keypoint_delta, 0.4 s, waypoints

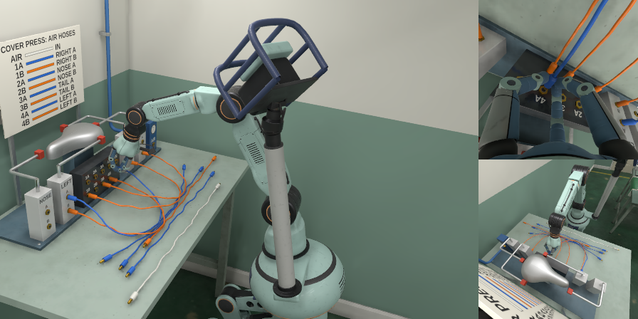R -370 807 1470, -34 93 11, -32 0 -95, 7, tips 0 -25 146, 2 0 145, -7 1 147. Base. Camera 919, 4 44 90, 100 -10 0

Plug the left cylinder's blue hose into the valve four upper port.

R490500503504500513495500488t500518492i479488483m528487479 B500500500
